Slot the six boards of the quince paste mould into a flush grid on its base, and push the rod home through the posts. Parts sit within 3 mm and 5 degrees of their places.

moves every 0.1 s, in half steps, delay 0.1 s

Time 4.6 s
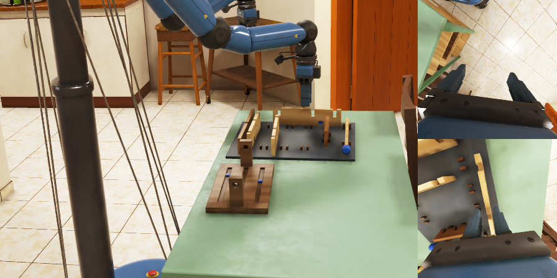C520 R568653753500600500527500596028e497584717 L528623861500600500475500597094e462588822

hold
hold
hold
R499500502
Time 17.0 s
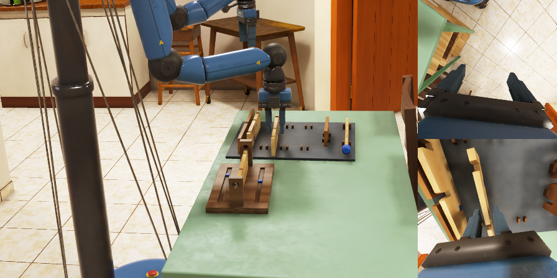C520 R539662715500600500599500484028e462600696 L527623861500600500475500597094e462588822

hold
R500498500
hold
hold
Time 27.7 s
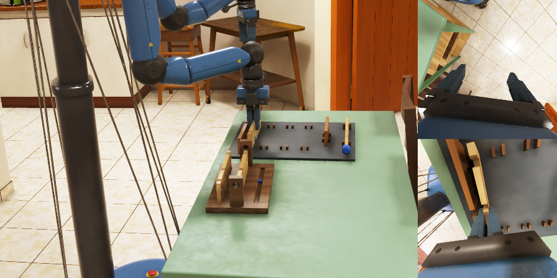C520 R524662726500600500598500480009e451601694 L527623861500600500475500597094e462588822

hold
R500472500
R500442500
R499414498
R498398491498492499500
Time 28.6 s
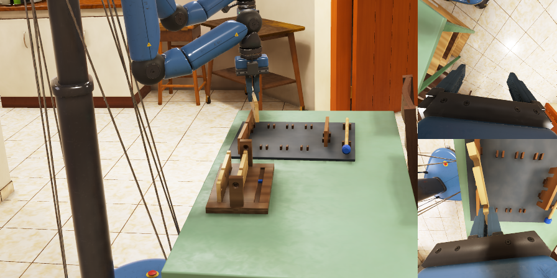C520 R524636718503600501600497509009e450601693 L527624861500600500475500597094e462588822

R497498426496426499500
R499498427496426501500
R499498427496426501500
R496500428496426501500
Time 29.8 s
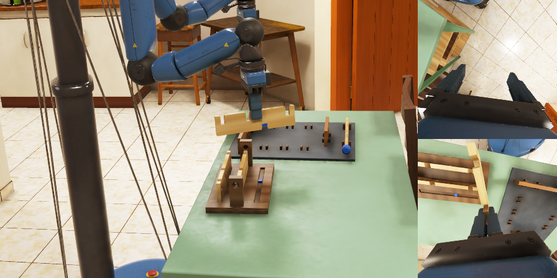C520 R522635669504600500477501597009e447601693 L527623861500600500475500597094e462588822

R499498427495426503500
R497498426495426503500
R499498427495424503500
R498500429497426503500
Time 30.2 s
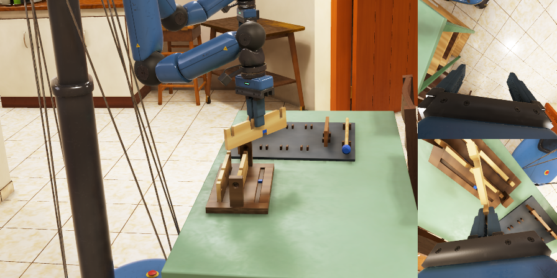C520 R522635653503600499428503570009e453601690 L527623861500600500475500597094e462588822

R498502430499428504500
R496506434499432504500
R497514453499450504500
R498520472501468502500
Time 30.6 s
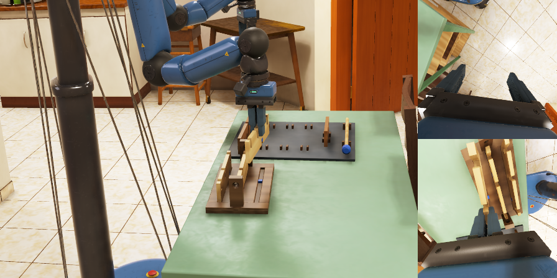C520 R521636638501600499403501525009e459600685 L527623861500600500475500597094e462588822

R500514487501484502500
hold
hold
hold
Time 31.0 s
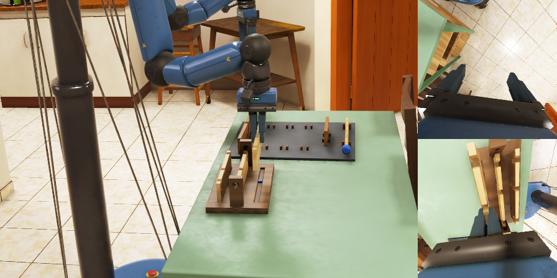C520 R521639636499600500401499515009e461600683 L527623861500600500475500597094e462588822

R500524500501500498500
R500550500503500497500
R498562501505500497500
R499564502505500497500
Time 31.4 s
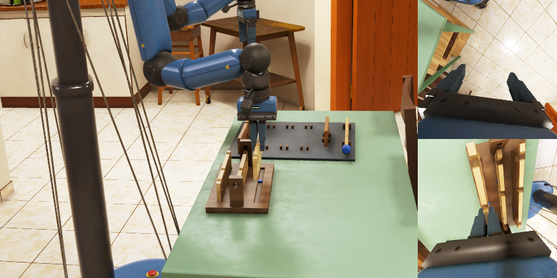C520 R521646636501600502401500515009e460600684 L527623861500600500475500597094e462588822

R500556500
R500540500
R500520500
hold
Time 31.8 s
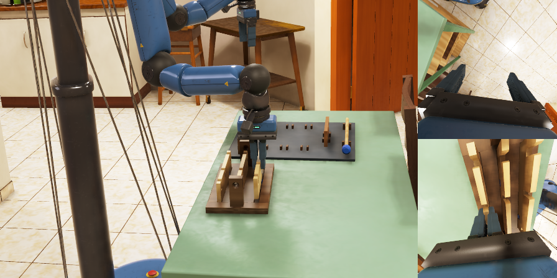C520 R521657636501600504401501515009e459600684 L527623861500600500475500597094e462588822

hold
hold
R499500502
R499504502501500502500
R500508500
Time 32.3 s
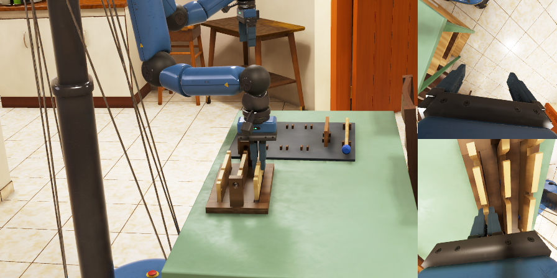C520 R521657636501600504401501515009e458600684 L527623861500600500475500597094e462588822

R501510498
R499508498
R498502493
R498502493498500499500
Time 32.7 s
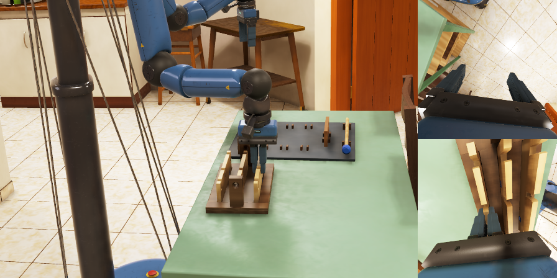C520 R521659636500600504401500515009e459600684 L527623861500600500475500597094e462588822

R499504498496500501500
R500506500494500500500
R499506502496500501500
R499504502
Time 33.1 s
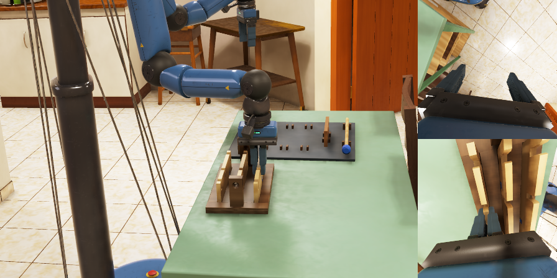C520 R521660635500600501401500515009e459600684 L527623861500600500475500597094e462588822

R499502502
hold
hold
R499502502502500501513
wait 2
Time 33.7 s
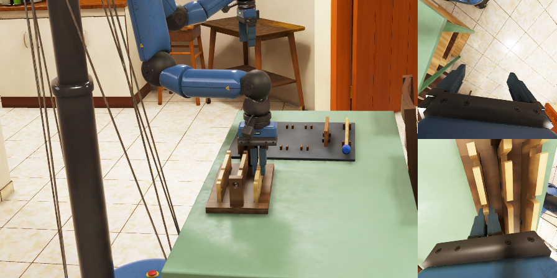C520 R521661635500600500401500515009e458600685 L527623861500600500475500597094e462588822

hold
hold
hold
R500484500
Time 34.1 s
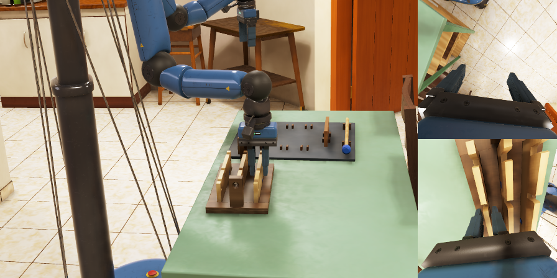C520 R521661636500600501401500515022e458600685 L527623861500600500475500597094e462588822

R500460500
R499436510
R498420527
R496434557500502500500
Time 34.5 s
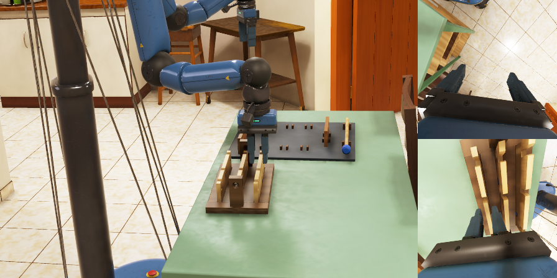C520 R521651637500600501401500515022e458600685 L527623861500600500475500597094e462588822

R492470591
R491494614500502500500
R492502621
R492504621500502500506
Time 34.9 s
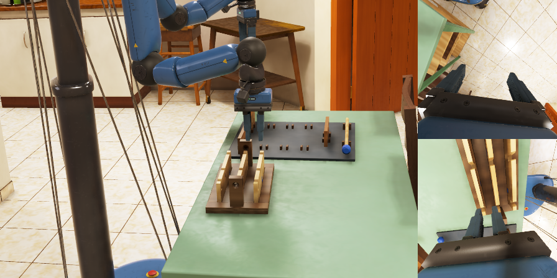C520 R520644658500600500401500516022e451601691 L527623861500600500475500597094e462588822

R490504618502504501500
R490504618
R492506619502502501500
R492504619
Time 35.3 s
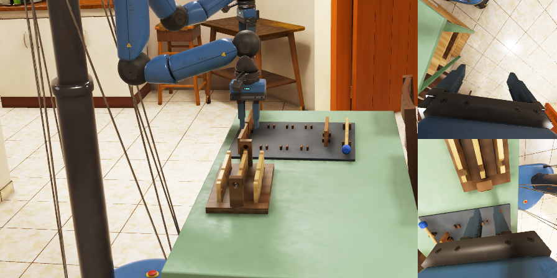C520 R518645684500600500402500518028e441601694 L527623861500600500475500597094e462588822

R490504618502502501500
R491512614
R493524608502502501500
R495536582
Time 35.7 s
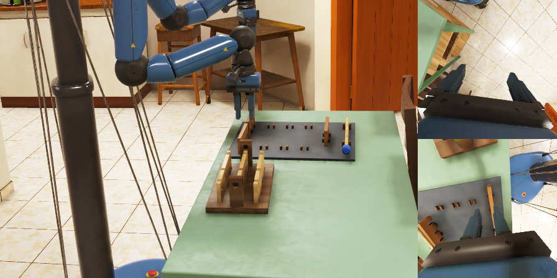C520 R516647709500600499402500519028e439601691 L527623861500600500475500597094e462588822

R498544543502502499500
R500536515
R498516501
R498504499
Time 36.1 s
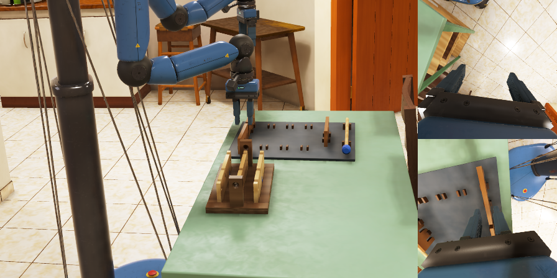C520 R516655717500600500402500520028e441601690 L527623861500600500475500597094e462588822

R500500500500500500500
hold
R499510502
R499526502
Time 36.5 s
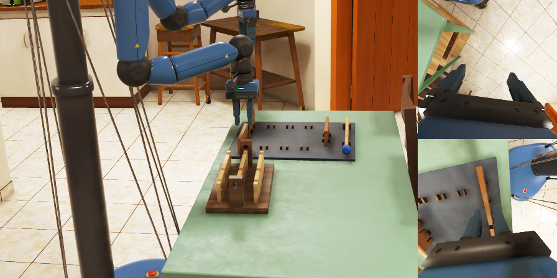C520 R516655717500600500402500520028e441601690 L527623861500600500475500597094e462588822

R500536500
R500536500
R500528500
hold
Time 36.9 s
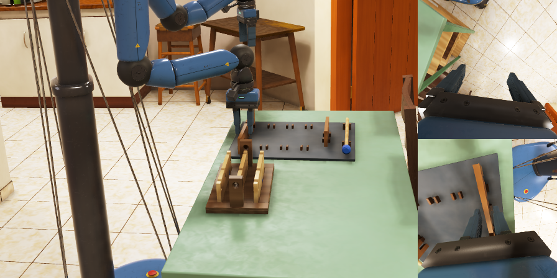C520 R516662718500600500402500520028e441601690 L527623861500600500475500597094e462588822

hold
R500498500500500500472
hold
hold
R498500499
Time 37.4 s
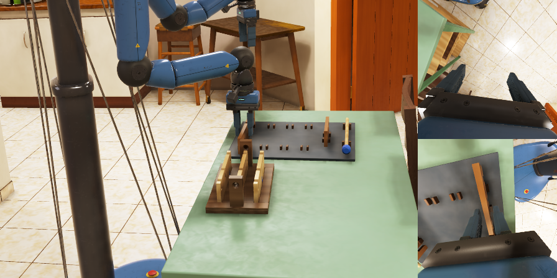C520 R516663718500600500402500520028e441601690 L527623861500600500475500597094e462588822

hold
hold
hold
hold
R500476500
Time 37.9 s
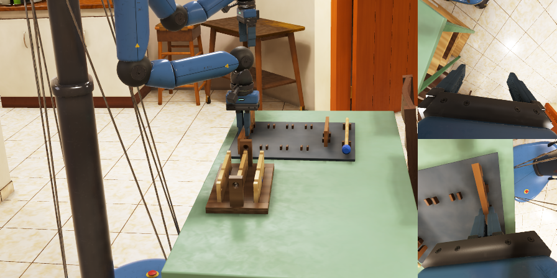C520 R516663718500600500402500520009e441601690 L527623861500600500475500597094e462588822

R500446500
R500418500
R500402494500502500500
R499408466500516500500
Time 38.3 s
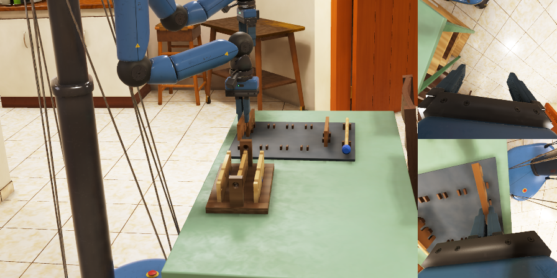C520 R516653718500600500402500520009e441601690 L527623861500600500475500597094e462588822

R500428435500534500500
R500460408500546500500
R499486389498554501500
R499498383498558501500
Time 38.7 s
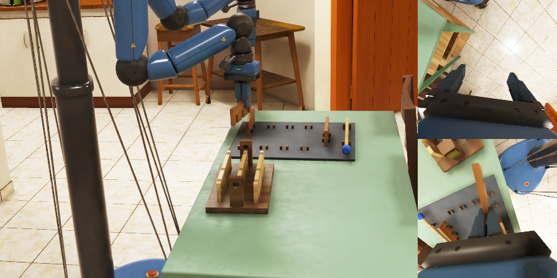C520 R516637702501600501411500546009e440601691 L527623861500600500475500597094e462588822

R499500383498560499500
R499500383498558499500
R499498383498558499500
R499498383498558499500
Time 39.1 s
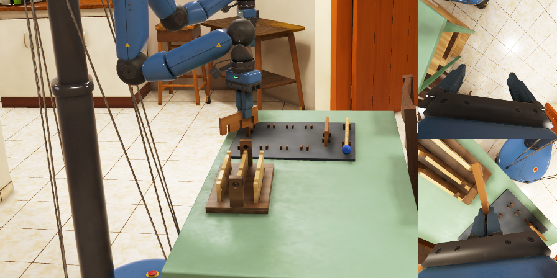C520 R515637677501600501439500579009e440601694 L527623861500600500475500597094e462588822

R500500381498558499500
R500500381496560499500
R499500383496558499500
R498502387499556502500
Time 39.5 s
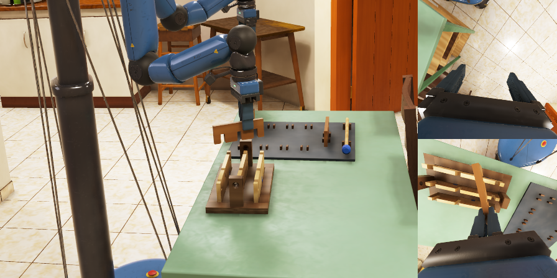C520 R515636651502600499479501598009e448601693 L527623861500600500475500597094e462588822

R497504397501552504500
R499514427501538502500
R500524456499522502500
R499516481
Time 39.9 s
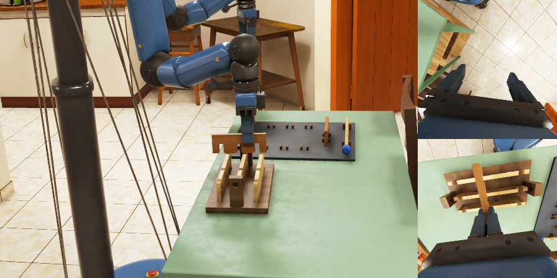C520 R515639632500600501512499599009e457601684 L527623861500600500475500597094e462588822

R497504495
hold
hold
R502518499500502500500
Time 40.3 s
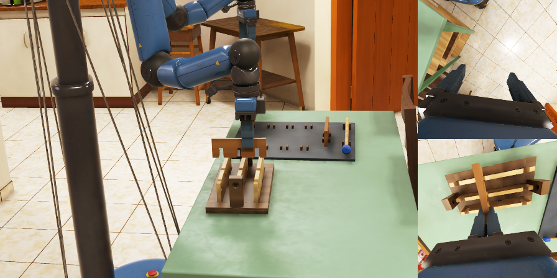C520 R515640631500600500514500599009e458600684 L527623861500600500475500597094e462588822

R502536499
R502544499499502498500
R502544501
R500538500500500500500
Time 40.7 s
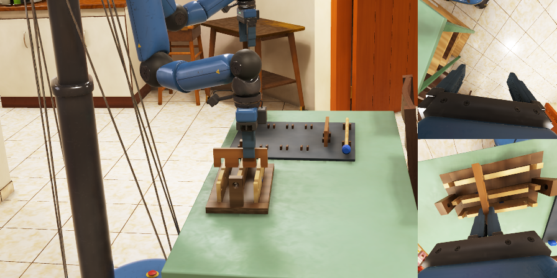C520 R515648631500600499516501599009e457601684 L527623861500600500475500597094e462588822

R498528499
R500516500
hold
hold
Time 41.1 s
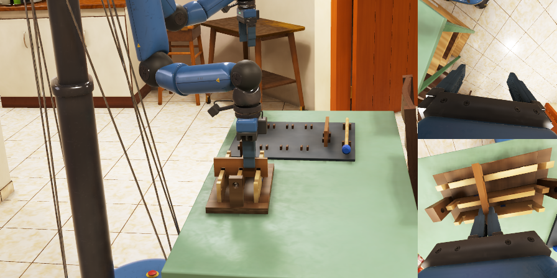C520 R515653631500600500515500599009e457601685 L527623861500600500475500597094e462588822

hold
R498500499
R498504499
R498508499500498500500
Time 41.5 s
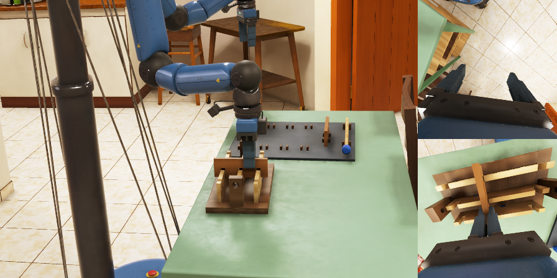C520 R515654631500600500515500599009e457601685 L527623861500600500475500597094e462588822

R500510500
R500510500
R500510500
R500510500
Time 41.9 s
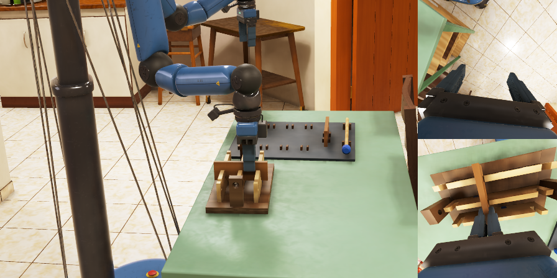C520 R515656631500600500514500599009e456601685 L527623861500600500475500597094e462588822

R500508500
R500508500
R500508500
R500510500
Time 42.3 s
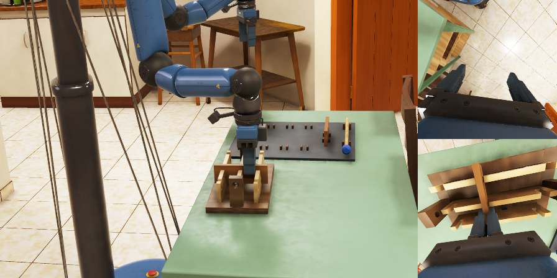C520 R515658631500600500515500599009e456601685 L527623861500600500475500597094e462588822

R498510499
R498508499
R500508500
R500508500
